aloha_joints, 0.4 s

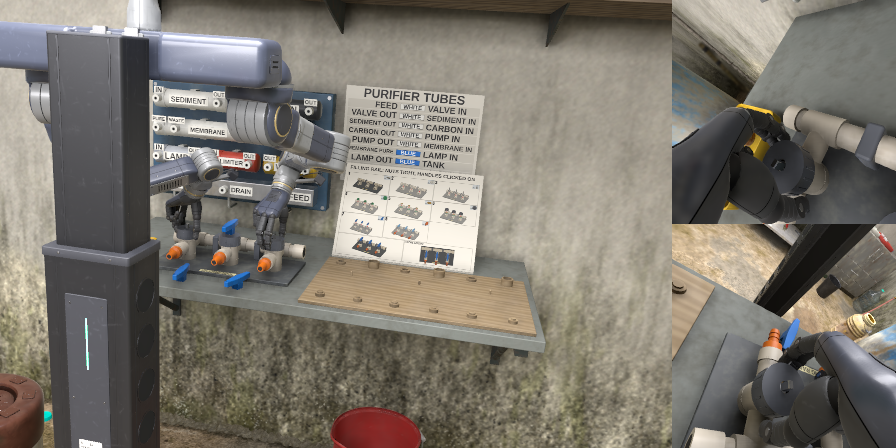R joints 12 72 -90 39 102 -104 -139, 492 -123 90, 0 0 -100, -97 23 0, 64, tips 15 7 124, 24 86 125, 7 86 125, -10 40 66, -22 39 59. L joints 11 32 -56 87 -12 -110 92, 488 125 88, 0 0 -100, -55 -83 0, 64, tips 15 -7 124, 24 -86 125, 7 -87 125, -10 -40 66, -21 -39 60. Torso joints 642. Base. Camera -1054 -599 582, 95 19 -26, 21 -97 7
[0.195, 0.557, -0.971, 1.522, -0.205, -1.922, 1.604, 0.67, 0.015, -0.007, 0.124, 0.024, -0.086, 0.125, 0.007, -0.087, 0.125, -0.010, -0.040, 0.066, -0.021, -0.039, 0.060, 0.209, 1.250, -1.566, 0.673, 1.784, -1.815, -2.420, 0.67, 0.015, 0.007, 0.124, 0.024, 0.086, 0.125, 0.007, 0.086, 0.125, -0.010, 0.040, 0.066, -0.022, 0.039, 0.059, 0.642, 0.000, 0.000, 0.000]

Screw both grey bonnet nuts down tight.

[0.194, 0.558, -0.972, 1.522, -0.205, -1.923, 1.604, 0.40, 0.015, -0.016, 0.124, 0.023, -0.081, 0.126, 0.006, -0.082, 0.125, -0.010, -0.040, 0.066, -0.021, -0.039, 0.060, 0.210, 1.250, -1.566, 0.674, 1.783, -1.814, -2.419, 0.54, 0.015, 0.013, 0.124, 0.024, 0.081, 0.126, 0.007, 0.080, 0.126, -0.010, 0.040, 0.066, -0.021, 0.039, 0.059, 0.642, 0.000, 0.000, 0.000]
